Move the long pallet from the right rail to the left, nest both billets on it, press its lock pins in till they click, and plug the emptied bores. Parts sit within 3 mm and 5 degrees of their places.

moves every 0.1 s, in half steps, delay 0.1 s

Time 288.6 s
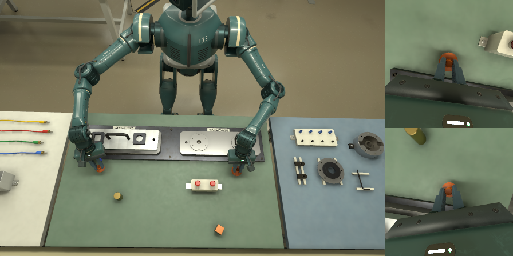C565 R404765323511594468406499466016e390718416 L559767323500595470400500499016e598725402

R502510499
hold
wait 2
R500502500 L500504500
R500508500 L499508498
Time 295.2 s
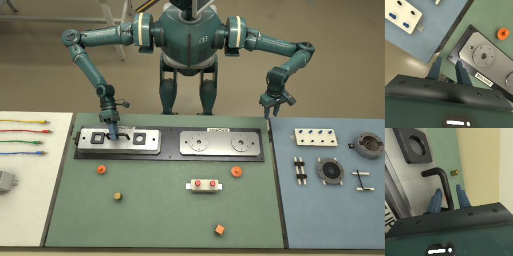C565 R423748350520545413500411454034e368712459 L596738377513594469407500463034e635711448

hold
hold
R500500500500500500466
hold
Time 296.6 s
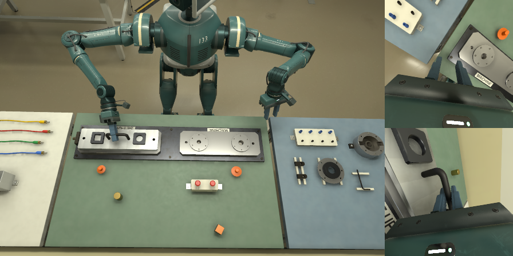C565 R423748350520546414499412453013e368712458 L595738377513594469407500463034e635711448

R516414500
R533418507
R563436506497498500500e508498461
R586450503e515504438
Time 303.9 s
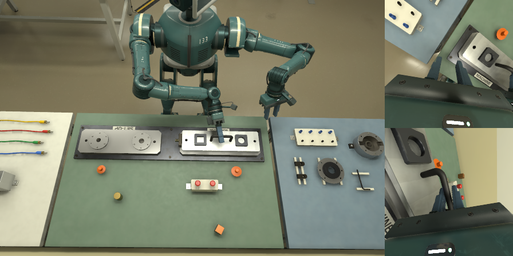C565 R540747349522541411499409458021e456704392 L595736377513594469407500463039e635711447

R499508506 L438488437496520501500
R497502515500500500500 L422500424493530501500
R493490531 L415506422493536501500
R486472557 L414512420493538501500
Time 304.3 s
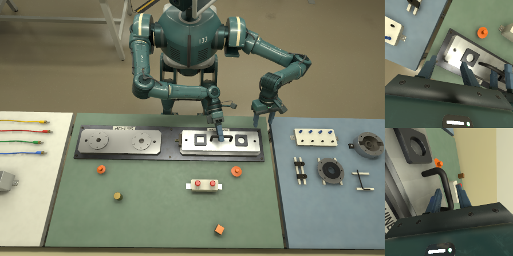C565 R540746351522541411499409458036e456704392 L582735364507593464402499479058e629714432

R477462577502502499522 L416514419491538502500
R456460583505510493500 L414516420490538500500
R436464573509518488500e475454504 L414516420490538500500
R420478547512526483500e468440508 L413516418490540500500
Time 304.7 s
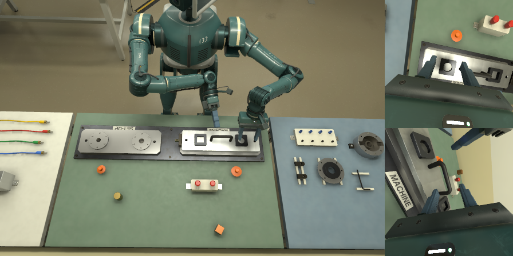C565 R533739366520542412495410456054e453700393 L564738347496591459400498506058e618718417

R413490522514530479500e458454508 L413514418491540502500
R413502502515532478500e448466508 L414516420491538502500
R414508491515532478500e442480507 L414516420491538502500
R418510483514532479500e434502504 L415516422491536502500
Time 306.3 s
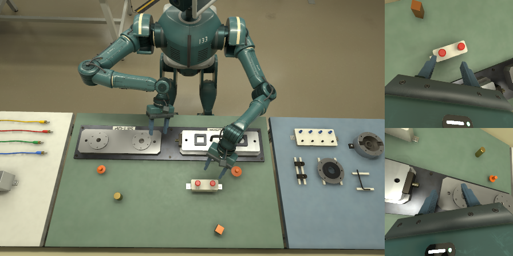C565 R467745357486575435414458471058e402700405 L528744313474587458415500552058e585719395

R424514481513530477500
R426512480514530479500
R426510480514530479500 L500500500
R426512480514530479500
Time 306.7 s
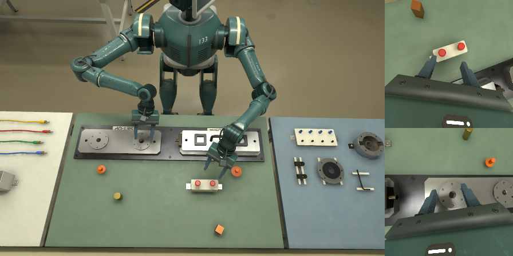C565 R451748352485583446404475488058e392704413 L528744313474587458414500552058e585719395

R424514481514530479500
R426512480514530479500
R424510478514530479500
R417512476512528480500
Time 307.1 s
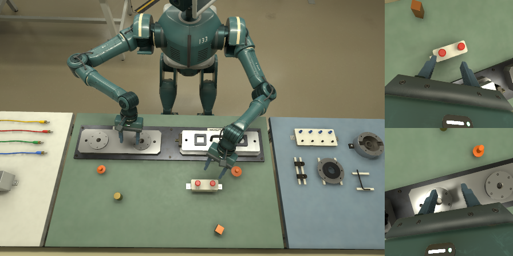C565 R436750348488590458401491508058e385707420 L528744313474587458414500552058e585719395

R411514474511524481500
R417512476506516488500
R437508481502508493500
R463504488502504499500
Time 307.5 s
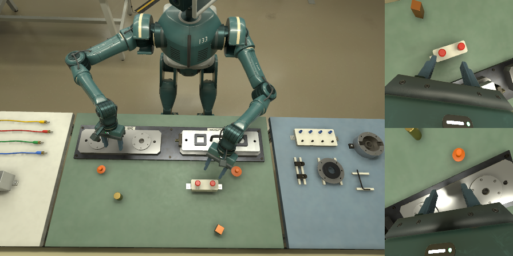C565 R418753343493594466402501522058e382709425 L528744313474587458414500552058e585719395

R482502494
hold
hold
R500500500
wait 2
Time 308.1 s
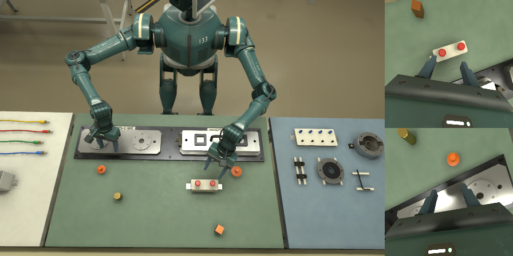C565 R415754342493594466403501523058e381709425 L528744313474587458414500552058e585719395

hold
R500502500
R500506500
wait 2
R500500500
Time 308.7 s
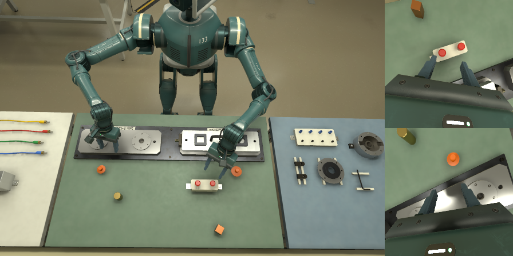C565 R415754342493594466403501523058e381709425 L528744313474587458414500552058e585719395

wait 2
B505502500
B516505501
B531509501
L502504496500500500500 B545513501
B554516501
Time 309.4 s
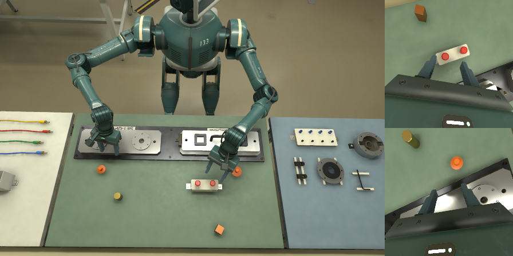C565 R417754336493594466403501523058e383709419 L530744308474587457414500552058e587719389

B559518502
B558518502
R500500500 B553516501
B543513501
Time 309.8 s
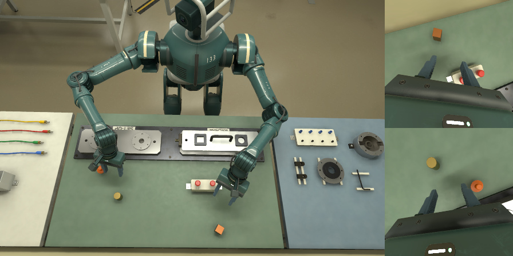C565 R424754312493594466403501522058e390709395 L538744284474587457414500551058e594719366

L498498501 B530509501
B515504501
hold
hold
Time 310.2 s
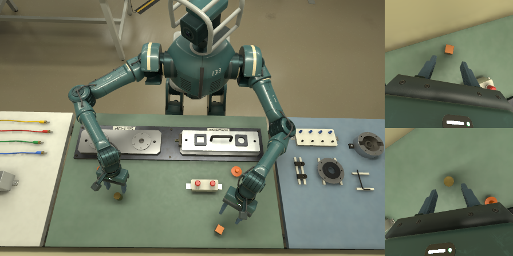C565 R429755297493594467403501522058e394709381 L542745270474587457414499551058e598719352

hold
hold
hold
hold
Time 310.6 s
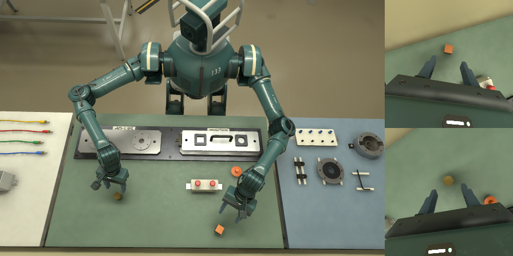C565 R429754298493594466402501522058e394709381 L542744271474587457414500551058e598719353

L498510497
L495522491
L489538483
L487548480
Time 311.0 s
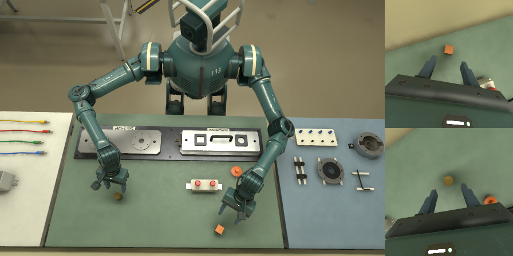C565 R429754298493594466402501522058e394709381 L541747269474587457414500551058e597719352

L487546480
L491536482
L493524488
L495518494
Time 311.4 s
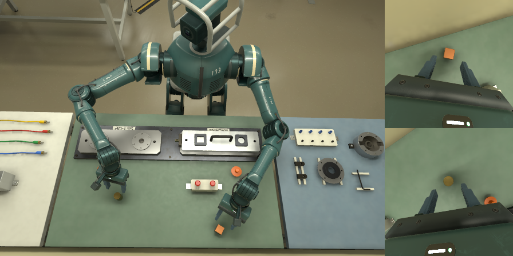C565 R429754298493594466403501522058e394709381 L539756265474587457414500551058e592722351

L498510497
hold
hold
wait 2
L498508497
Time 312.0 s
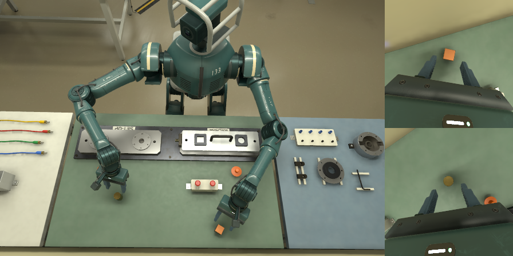C565 R429754298493594466403501522058e394709381 L539758265474587457414500551058e591723351

L495518491
L489532483
L488540479500498500500
L487540480
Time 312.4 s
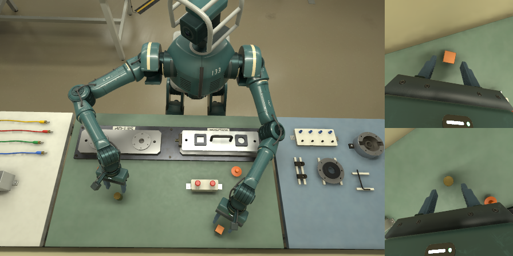C565 R429754298493594466403501522058e394709381 L537762262474587457414500551058e589724351

L490532485500500500479
L493520491
L496510495
hold
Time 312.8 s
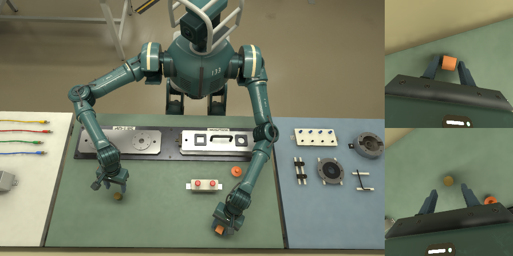C565 R429754298493594466403501522058e394709381 L535768260474587457414499551041e583725350

L500500500
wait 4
L500500500500500500463
hold
hold
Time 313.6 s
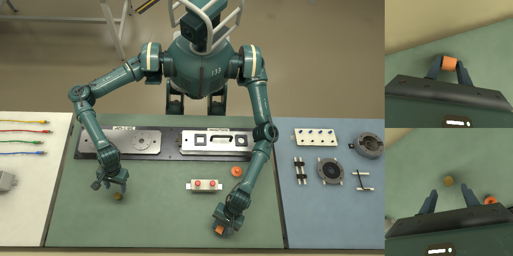C565 R429754298493594466403501522058e394709381 L535768259474587457414500551037e583725350

hold
hold
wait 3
L500486500
L500466503
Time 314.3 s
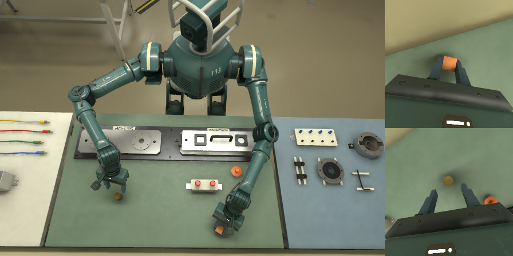C565 R429754298493594466403501522058e394709381 L535768259474587457414500551030e583725350

L495436517500496500500
L491416537500494500500
L488418563499490498500
L486434585500486500500
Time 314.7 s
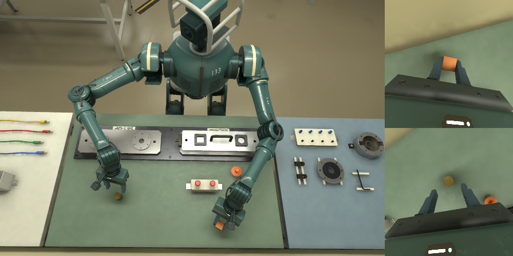C565 R429754298493594466403501522058e394709381 L534755265476587457412500548030e586722350

L481452599500482500500
L480464604500482500500
L480474607500482500500
L478478609501482502500
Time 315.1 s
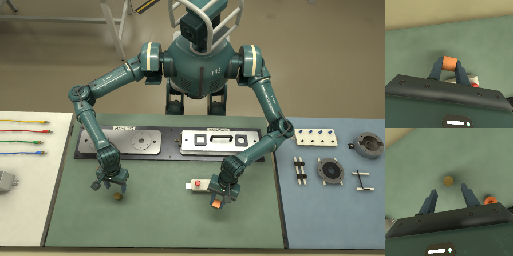C565 R429754298493594466402501522058e394709381 L530746285482587453407501537030e597721353

L478478609501482502500e505508503
L478478609500482500500e497504500
L478478609500480500500
L478478609502480499500e488480491
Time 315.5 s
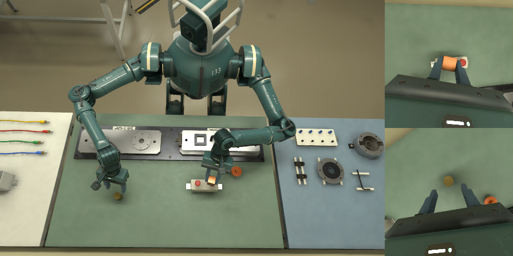C565 R429754298493594466403501522058e394709381 L526742307488586451403500525030e600722354

L478476611502482499500e483452488
L478476611500482500500e487426487
Re498506501 L478480611501482502500e476414489
L478486611503482500500e463408491
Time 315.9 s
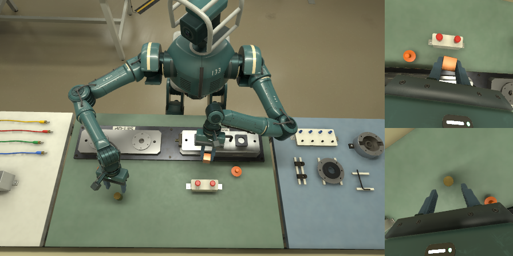C565 R429755298493594466403501522058e394710381 L522738330494586450401500512030e597713352

L477494607502484499500e452406494
L479510600500486500500e449412500
L485526575e460434504
L491538547500496500500e471462502
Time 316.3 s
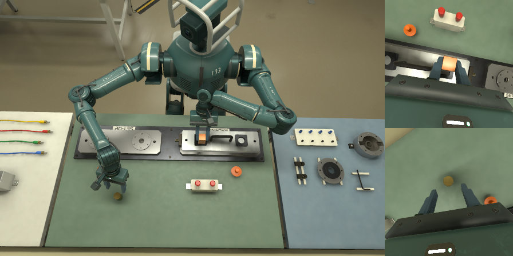C565 R429754298493594466403501522058e394710381 L517738350500586450400500501030e588695350

L496536521e483482501
L498526507e493490501
L500514503e498494501
L501506502e498498501
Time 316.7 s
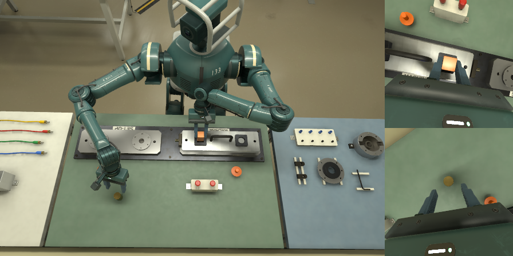C565 R429754298493594466402501522058e394710381 L517745355500587450400500500030e584690351

L500500500
hold
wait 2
L500500500
L502504499502500499500
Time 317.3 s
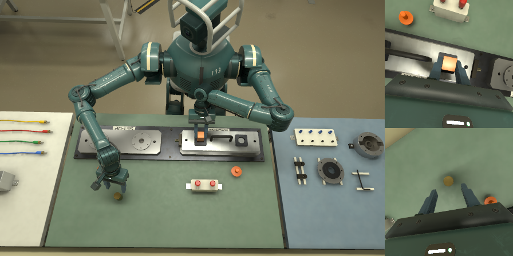C565 R429754298493594466402501522058e394710381 L517746355500587450400500500030e584690351

L504508499
L503510500
L500510500
L500508500
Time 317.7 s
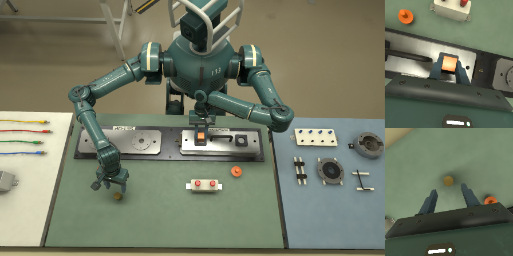C565 R429754298493594466403501522058e394710381 L517748354501587451400501500030e585691351

L500508500
L500510500
L500512500
L500510500
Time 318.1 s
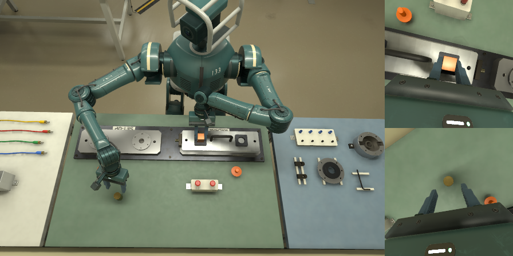C565 R429754298493594466403501522058e394710381 L517750354501587451400501500030e584692350

L500510500
L498510501
L500510500
L500498500500500500500
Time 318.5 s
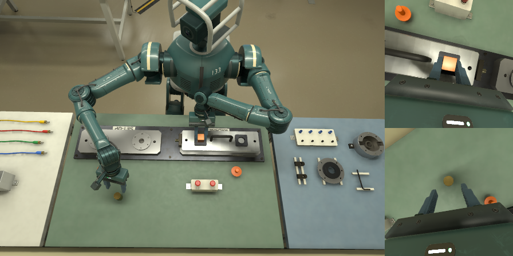C565 R429754298493594466402501522058e394710381 L517751354500586450400500500030e584693350

hold
hold
hold
hold
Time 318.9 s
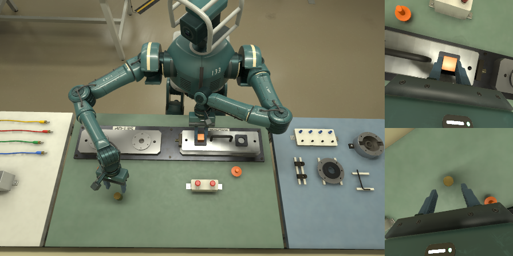C565 R429754298493594466403501522058e394710381 L517751354500587450400500500030e584693350

hold
R500502500 L498500501503500500511
R499510496
R498522491
R496540482
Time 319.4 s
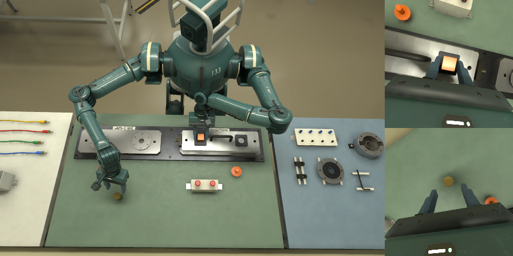C565 R428756297493594466403501522058e394710381 L517751354500587451400500500041e584693350

R497552480
R497554480
R495546484500500500480
R497528490
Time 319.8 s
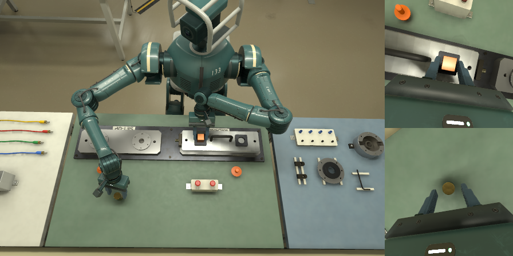C565 R428766293493594466402501522056e396713379 L517751354500587451400500500041e584693350

R499514496
R500504497498500501500
hold
hold
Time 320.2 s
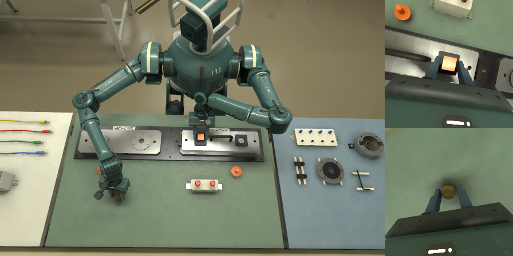C565 R427769292493594466402500522038e397715378 L517751354500587451400500500041e584693350

hold
R500498500500500500462
hold
hold
hold
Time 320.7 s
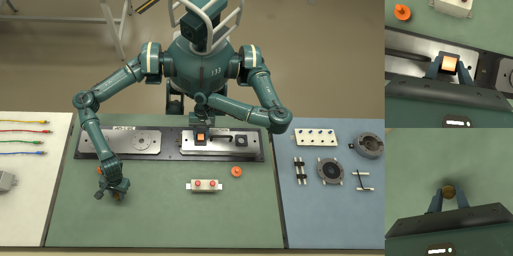C565 R427768292493594466402500522030e397715378 L517751354500587451400500500041e584693350

R500500500
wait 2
R501486502 L500492500
R508470504 L500482500
R534452514500498500500 L502464499
R563448529500492500500 L504452499500500500505
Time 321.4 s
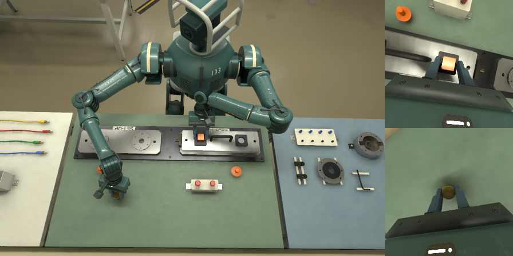C565 R429765293493594466403500522029e397714378 L517749354500587451400500500041e584692350

R587452539500486500500 L514448492
R597460543500480500500 L528452483
R603468544500476500500e515484480 L546462471503498500500
R606472544500472500500 L560472463504496499500
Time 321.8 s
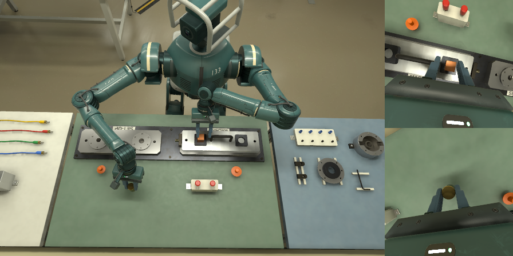C565 R446756301496594465401500511029e398712376 L521739352500587451400500500041e589688352

R605476547502470499500 L568484457506496501500
R605476547502470499500 L569492456506496501500
R604474545500472500500 L571498457506496501500
R605474547500472500500 L571500457504496499500
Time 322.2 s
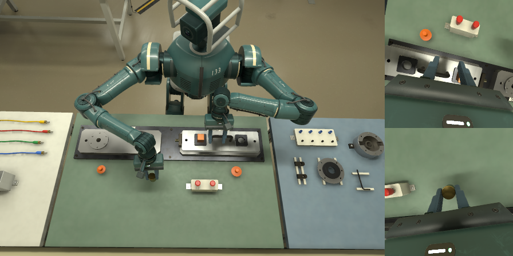C565 R468751310504594466400500491029e402709371 L535735343501589455400500497046e607690358

R605474547500470500500 L571502454504496499500
R604474545500470500500e550484460 L569502456506496501500
R605474547500470500500e557478460 L571502457506496501500
R604474548500470500500 L571502457506496501500e548510541
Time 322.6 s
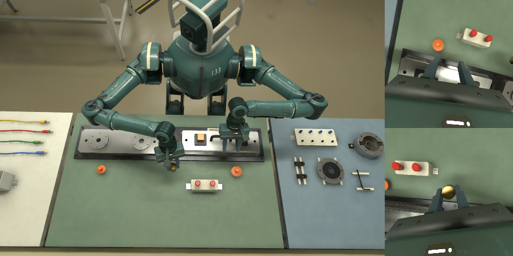C565 R490745320511594467405500470029e412707363 L549736334502591459400500494046e620694366

R604474548502470499500 L571504457504496499500
R603474546502472499500 L571502457504496499500
R605476547500472500500 L571504457506496501500
R604474545499472498500 L569502456506496501500
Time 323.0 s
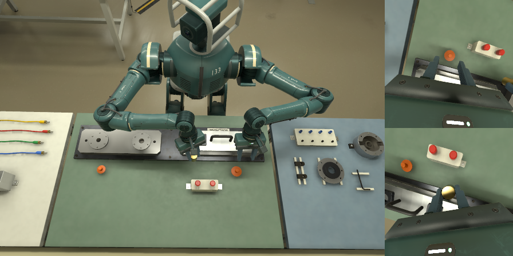C565 R512740330517594471413500451029e426702355 L564737326503593463400500492046e630697374

R604474548499470498500 L566502458504496499500
R604474548500470500500 L562502462504496499500
R604474548500470500500 L554502468
R603474546500470497500 L543502474503498500500
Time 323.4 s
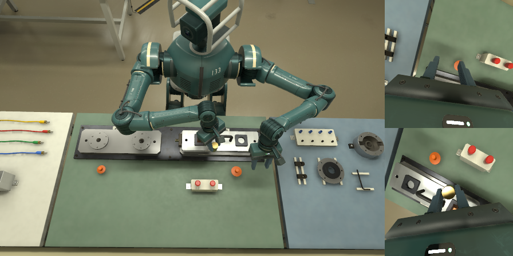C565 R533735340523594475425500433029e444699350 L577737317504594467401500489046e634699379

R602480549500472497500 L531500481
R601488548500474500500 L522500486
R596508544500478500500 L517500489
R587530539499484498500 L512500493
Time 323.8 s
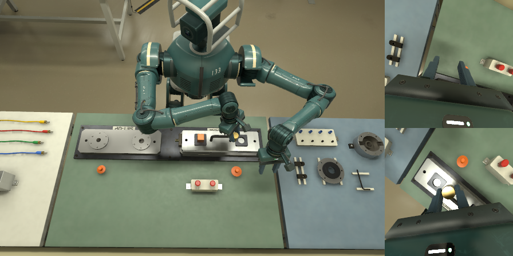C565 R555732350527594480440500420029e464696350 L584737313503595468401500489046e635700381

R557548527499490498500
R528554513 L502500499
R508544504
R501530502
